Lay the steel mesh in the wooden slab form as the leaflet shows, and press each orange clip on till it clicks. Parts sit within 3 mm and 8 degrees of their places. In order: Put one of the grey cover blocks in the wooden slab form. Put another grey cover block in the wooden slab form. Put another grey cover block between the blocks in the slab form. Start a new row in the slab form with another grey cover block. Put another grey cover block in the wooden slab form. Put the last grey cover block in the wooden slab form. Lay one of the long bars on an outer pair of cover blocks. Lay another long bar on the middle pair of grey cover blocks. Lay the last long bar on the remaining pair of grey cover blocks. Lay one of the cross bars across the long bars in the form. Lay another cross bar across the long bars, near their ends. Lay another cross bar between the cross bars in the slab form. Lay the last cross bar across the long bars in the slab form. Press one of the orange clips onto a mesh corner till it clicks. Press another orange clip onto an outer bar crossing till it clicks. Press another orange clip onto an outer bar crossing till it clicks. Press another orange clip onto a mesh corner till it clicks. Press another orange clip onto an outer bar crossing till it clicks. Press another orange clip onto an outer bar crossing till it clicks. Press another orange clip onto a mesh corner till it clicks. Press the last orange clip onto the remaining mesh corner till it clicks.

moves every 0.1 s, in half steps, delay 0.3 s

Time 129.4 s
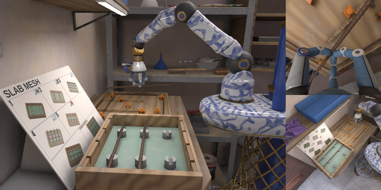C515 R497572562504600502472499596005t500484633i506505633m494504633e549472514

R522498360491436489500t500508496i491493493m510493492
R522498360489436490500t500508495i491493492m510493491
R522498360489436490500t500509495i490493491m511493491
R522498360488436488500t500509494i489492490m512492490
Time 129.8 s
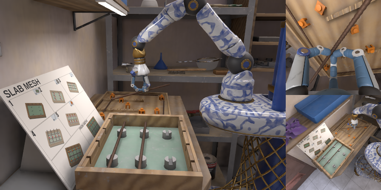C515 R502572533511599501432506573004t500484633i506505633m494504633e556465503

R523498362487436489500t500510494m512492489
R523498362485438491500i488491489m513491488
R523498362487448494500t500511493i487491488
R523498362490462495500m514491487
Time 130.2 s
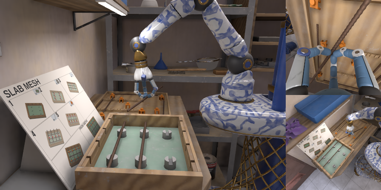C515 R507572504518598500408516535004t500485633i505505633m494505633e561462495

R522498360493478497500t500512492i486490487m515490486e508508448
R523498362496492498500i486490486
R525498361499498498500t500513492i485490486m516490485
R524498363t500513491i485489485m516489484
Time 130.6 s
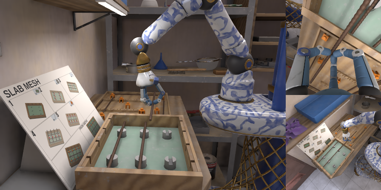C515 R511572475521598500402521506004t500485633i505505633m494505633e563463486

R523500362i484489484m517489483
R521502363t500514490i483488483
R522508372m518488482
R520518387t500515489i482488482m518488481
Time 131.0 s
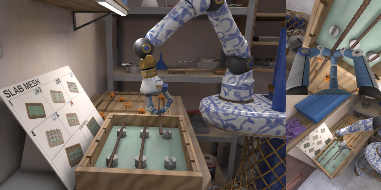C515 R516572446522598500403522505004t500485633i505505633m494505633e564466475

R513528422i482487481m519487480
R507532454i481487480
R502520480t500516488m520487479
R501506494t500517488i480486479m520487478
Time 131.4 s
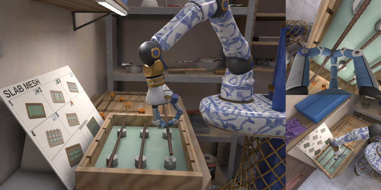C515 R520575423522598500403522505004t500485633i505505633m494505633e564473464

Rt500517487i480486478m521486477
R499498503i479486477
Rt500517487m522486476
Rt500518486i479485476m522486475
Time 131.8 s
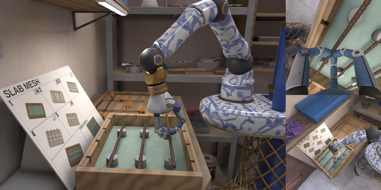C515 R521578420522598499403522505003t500486632i505505633m495505633e563475462

R499506498i478485475m523485474
R498520497499500498500t500519485i478485474m523485473
R498530497i477484473
R499534498m524484472
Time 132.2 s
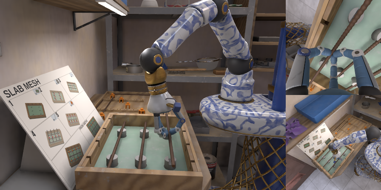C515 R520579420522598499403522505003t500486632i505505633m495505633e563476462

R500530500498502501500t500520484i477484472m524484471
R500526500
R499518503
hold
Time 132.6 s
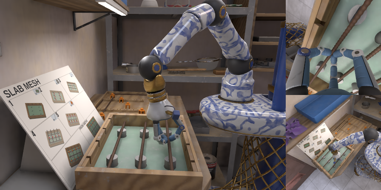C515 R520586420522597499403522505003t500486632i505505633m495505633e561479461

hold
R500502500t500519485m524485472
Rt500514490i484488481m517488481
Rt500504496i498497493m502497493
Rt500496500i510503499m491504499
Rt500495501i511504500m489504500
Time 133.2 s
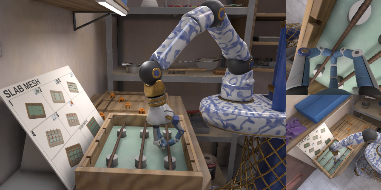C515 R520588420522598498403522505002t500486632i505505633m495505633e560480460

Rt500495502i510503502
hold
R501496502t500500501
R499482503t500501500
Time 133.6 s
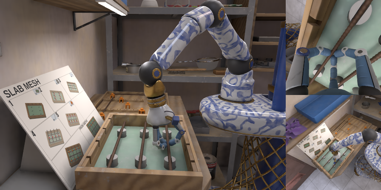C515 R520588420522598498403522505015t500482632i513508631m487508632e560480460

R496462509
R483444529
R470438554
R452450583501498502500
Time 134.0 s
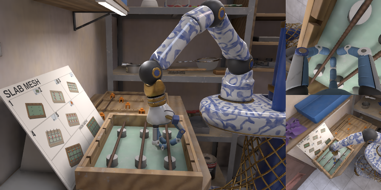C515 R520586420522598498403522505021t500481633i516509633m484509633e561478461

R442468604501500506500e493478542
R434486618501500506500e486486542
R435496620502500508500
R432500619502500508500
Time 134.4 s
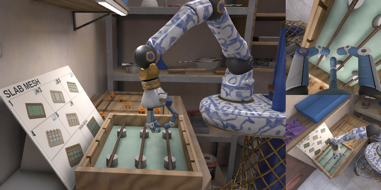C515 R512575433521598498402521505021t500482633i516509633m484509633e560472470

R433500621502500508500
R435500620502500508500
R433500621501500509500
R432500619501500509500
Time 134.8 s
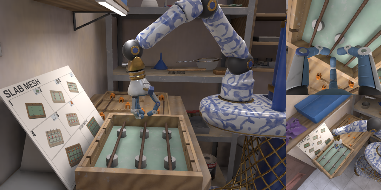C515 R499574458516599499401516505021t500482633i516509633m484509633e555471479

R433500621504500510500
R435500620504500510500
R435500620502500511500
R434500618501500509500
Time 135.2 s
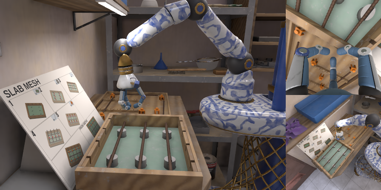C515 R485574483510599500401510505021t500482633i516509633m484509633e549474490

R434500618501500509500
R433502621502500511500
R435506620
R439516610501500506500
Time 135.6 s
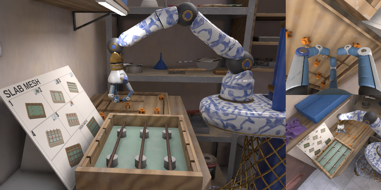C515 R471574508505600501400505505021t500482633i516509633m484509633e541481502

R447528593501500506500
R464536564
R480540536
R490526511
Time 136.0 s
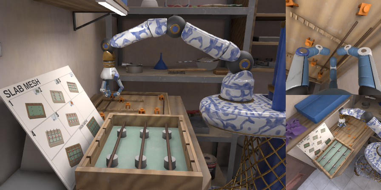C515 R458576532501600502400501505021t500482633i516509633m484509633e534497515

R497510502
hold
hold
R501512497500502500500
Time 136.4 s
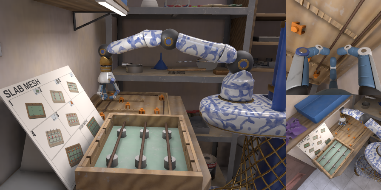C515 R454582539500600502400500505021t500482633i516509633m484509633e531504518

R501524497
R502530499
R500530500
R500528500
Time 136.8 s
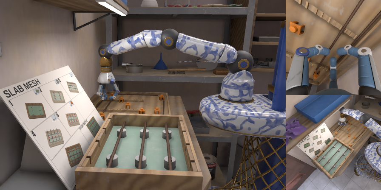C515 R454584538499600502400499505021t500482633i516509633m484509633e531505518

R500524500
R502516499
hold
hold
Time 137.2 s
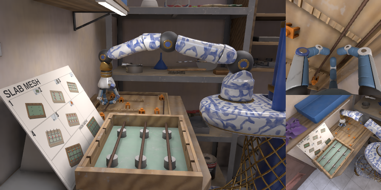C515 R454590538500600502400499505021t500482633i516509633m484509633e530507518

hold
Rt500505500i496498500m504498500
hold
Rt500505500i496498500m504498500
Rt500499500i496497500m505498500
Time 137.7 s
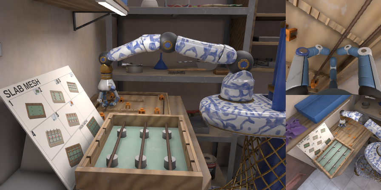C515 R454591538499600502400499505021t500482633i516509633m484509633e530507518

Ri496497500m505498500
Ri495497500m505497500
Ri495497500m504497500
Ri495497500m504497500
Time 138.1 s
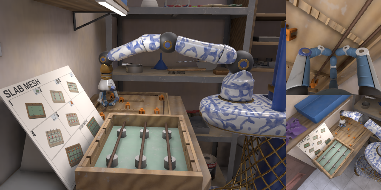C515 R454591538499600502400499505012t500485633i512507633m489507633e530507518

Ri495497499m505497499
Rt500508495i491494492m509494492
Rt500516489i482489481m518489481
Rt500521484i476486471m524486471
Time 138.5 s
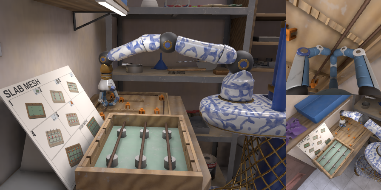C515 R454591538499600502400499505006t500483633i507504634m493504634e530507518

Ri478487474m522487474
Rt500519485i477486474m523486474
Rt500519486
hold
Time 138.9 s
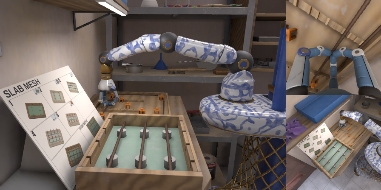C515 R454592538499600502400499505001t500486631i505503632m495504631e530507518

hold
R501478497i477486474
R502452492
R510428470
R519422446
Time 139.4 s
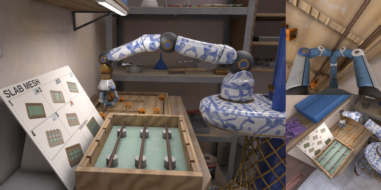C515 R454590538499600502400499505001t500487631i505504632m495504632e531507518

R530436416500494500500
R539456392500486500500
R543478375499472498500
R544490370501456497500e535450434
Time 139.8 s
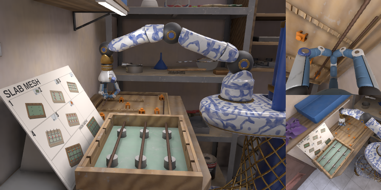C515 R457576528499600502400498504001t500487631i505504632m495504632e535492511

R546498369501446497500e532458438
R548498367499442498500e532464445
R546498369499442498500
R547498370499442498500
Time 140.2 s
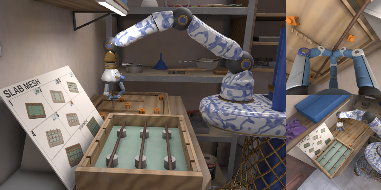C515 R466574501498600502403499476001t500487631i505504632m495504632e543480498

R544498370500442500500
R544498370500440500500
R547500370499442498500
R547500370499442498500
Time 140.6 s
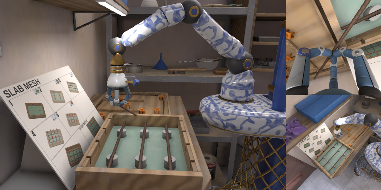C515 R476573474498600501421499438001t500487631i505504632m495504632e549475488

R545498371499442498500
R545498371500442500500
R546500369498442501500
R545500371498446501500
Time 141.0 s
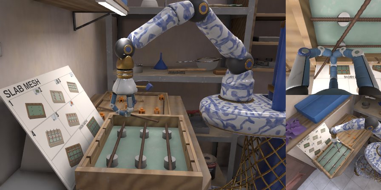C515 R486574447498600501454500411001t500487631i505504632m495504632e552475479

R543506380500460500500
R539510392500474500500
R528518419
R518522449497496499500
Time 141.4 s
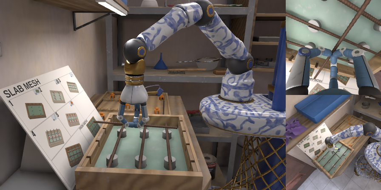C515 R496574417498600501492501400001t500487631i505504632m495504632e554480468

R507516477
hold
R500500500
hold
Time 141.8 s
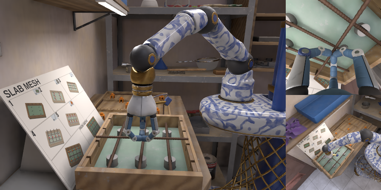C515 R499578408498600500496500400001t500487631i505504632m495504632e554486461

hold
R501508502501502502500
R501520502501504502500
R500526500
R500524500
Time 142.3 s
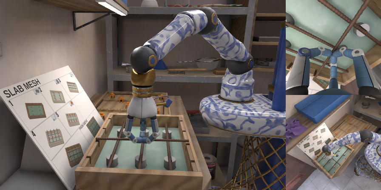C515 R499580408498600500495500400001t500487631i505504632m495504632e554486461

R501520502
R501518502
hold
R500502500
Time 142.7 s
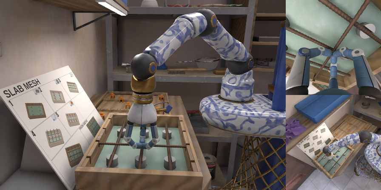C515 R499584408498600500494500400001t500487631i505504632m495504632e553488460

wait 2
R500500500t500516490i480488480m520487480
Rt500501504i496497499m503497499
R500500500t500481513i522512513m477512513
Rt500469514i533518514m469516513
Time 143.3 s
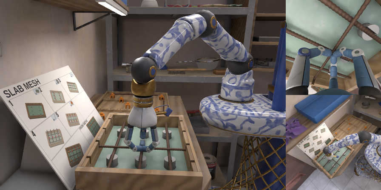C515 R499586408498600500494500400001t500487631i505504632m495504632e553489460

Rt500465512i532518512m468517512
Rt500464509
Rt500467506i507504501m492505502
R500516507t500472504i502501500
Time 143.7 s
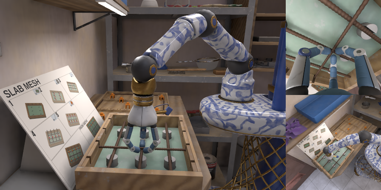C515 R499584407497600500494500400038t500479638i526515645m475515644e554488459

R499500510
R499478517t500483502
R497452544497504499500t500493501
R498432577498510501500t500508502
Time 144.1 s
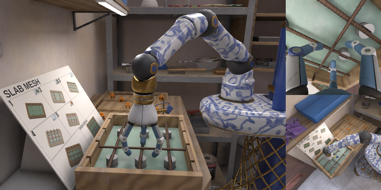C515 R500583407497600501494501400071t500457642i538522647m462522647e554488459

R496446608498526501500t500511503
R495470625499542498500t500510502
R494490635499556498500
R493496638499568498500e520458549
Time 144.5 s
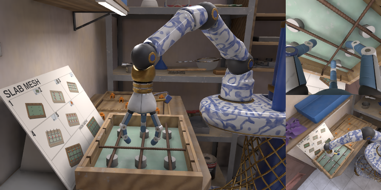C515 R499573419497600500489500401077t500448645i538522647m462522647e557475470

R492498641501576497500t500501500
R492498636501576497500
R492500636501576497500
R495500637499576498500
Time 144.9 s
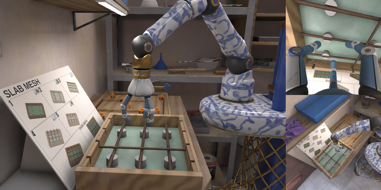C515 R498571447497600500448498415072t500455647i538522647m462522647e561466481

R495500637499576498500
R493500638502576499500
R492500636502576499500
R491500635501576497500
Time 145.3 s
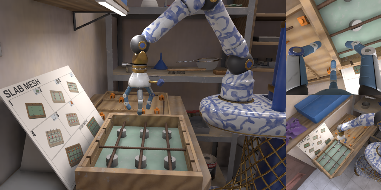C515 R496571475498600499411498455072t500456647i538522647m462522647e563461490

R492500636499576498500
R492500636500574500500
R494500635502574499500
R495500637502576499500
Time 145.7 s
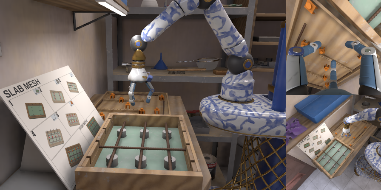C515 R495571504499600500400499509072t500456647i538522647m462522647e561461498

R493500638502576499500
R492500636500576500500e465530538
R493500638500576500500
R493500638500576500500
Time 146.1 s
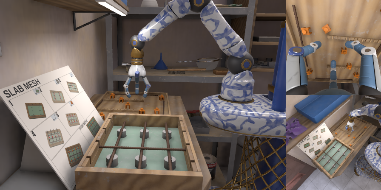C515 R494571532500600500419500559072t500456647i538522647m462522647e556465506

R494502635502574499500
R495502637502572499500
R495508637502560499500
R495516634501548502500
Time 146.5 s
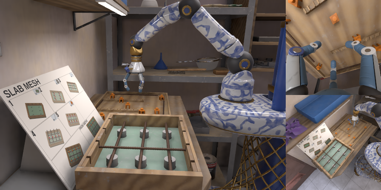C515 R492571561500600500463500593072t500456647i538522647m462522647e548474517

R494540616501530502500
R495560592501514502500
R496566554
R499556524
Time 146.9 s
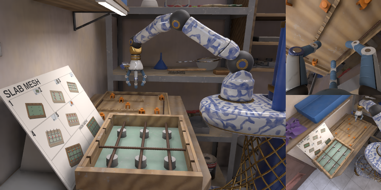C515 R491573589501600500503500600072t500456647i538522647m462522647e542488534

R498532504
hold
hold
hold
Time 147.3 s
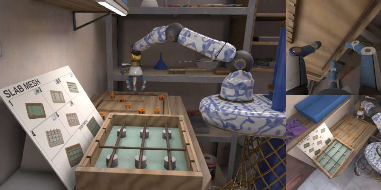C515 R491585599501600500507500600072t500456647i538522647m462522647e541497541

hold
R500512500
R499522498
R499518494
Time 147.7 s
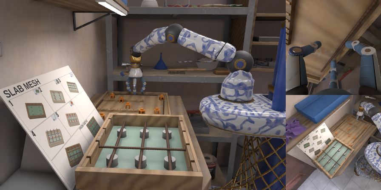C515 R491586599500600500506500600072t500456647i538522647m462522647e541497540

R499506487
R498504482
R497504480
R497506480m500499500
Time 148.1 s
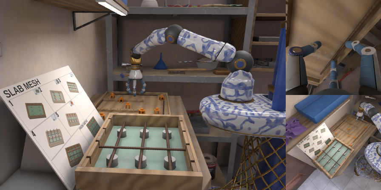C515 R490588598500600501506499600072t500456647i538522647m462522647e540498540

R498506482
R499496487
R499486494
R500484500
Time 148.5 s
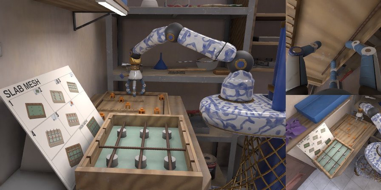C515 R490588594500600501506499600072t500456647i538522647m462522646e540496537

hold
hold
hold
hold
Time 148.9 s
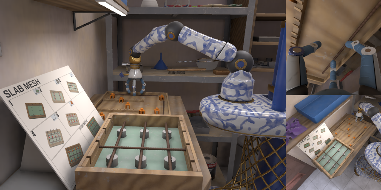C515 R490586593500600500506500600072t500456647i538522647m462522647e540494536

R501498502
R502498511499500498500
R502500522
R503506524
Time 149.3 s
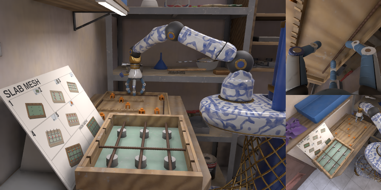C515 R490586594500600500506500600072t500456647i538522647m462522647e540494537

R502510518
R501516509
R499522503
R500516496
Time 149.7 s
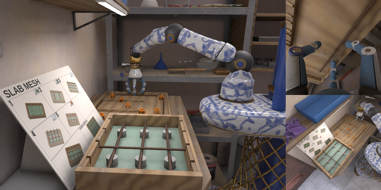C515 R490587598501600500506500600072t500456647i538522647m462522647e540498540

R500506488
R498500485
R498500485
R499500487
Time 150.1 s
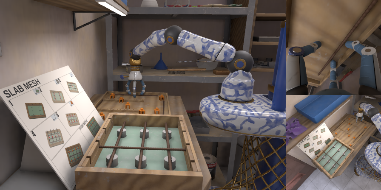C515 R490590597501600500506500600072t500456647i538522647m462522647e540499540

R501498486i500499500
R501484490
R500470496e500488488
R500476500
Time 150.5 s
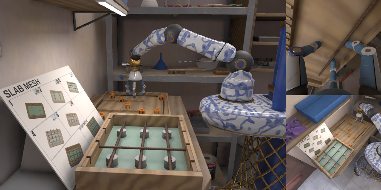C515 R490590594501600500506500600072t500456647i538522647m462522647e540497538

hold
R501498502
hold
hold
